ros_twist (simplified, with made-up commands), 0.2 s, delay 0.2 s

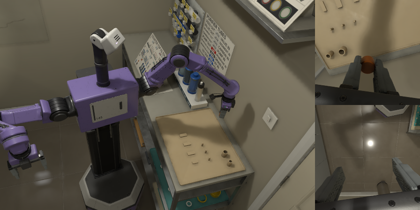R 381 -408 401, 0 0 -100, 0 100 0, 94. L 333 606 255, 0 0 -100, -79 62 0, 27. Base. Camera 1062 -257 1366, -60 35 -72, 44 90 7

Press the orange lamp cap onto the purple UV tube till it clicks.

right_twist: {linear: {x: 0.003, y: 0.001, z: -0.001}, angular: {x: 0.00, y: 0.00, z: 0.00}}
right_gripper: {position: 0.094}
left_twist: {linear: {x: 0.000, y: 0.000, z: 0.000}, angular: {x: 0.00, y: 0.00, z: 0.00}}
left_gripper: {position: 0.000}
cmd_vel: {linear: {x: 0.000, y: 0.000}, angular: {z: 0.58}}
